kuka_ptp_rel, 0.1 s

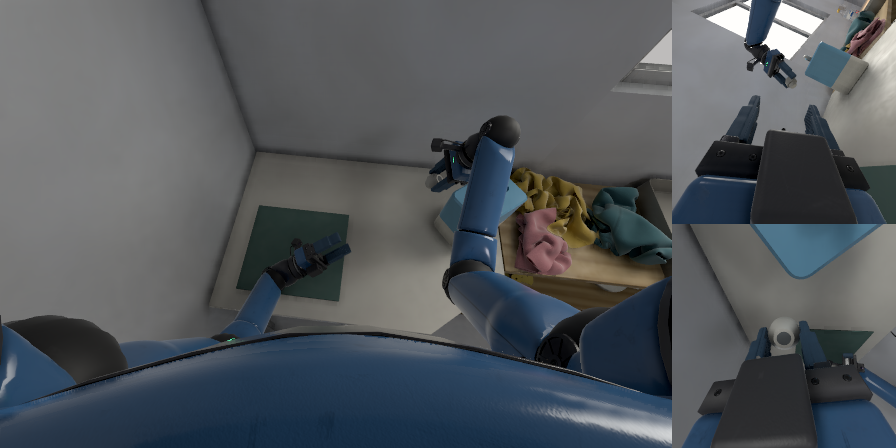R joints 17 22 93 19 -109 80, 569 -289 227, 16 27 -95, -99 2 -16, 42. L joints -9 0 51 125 -82 143, 412 -20 152, 33 -87 36, -4 -39 -92, 66. Torso joints 779. Camera 93 -1 904, 45 -1 -89, -2 -100 0

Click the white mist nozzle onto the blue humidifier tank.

R: PTP_REL {A1 0.56, A2 2.56, A3 -2.50, A4 -3.67, A5 0.07, A6 -2.86}
R: GRIP(34.5)
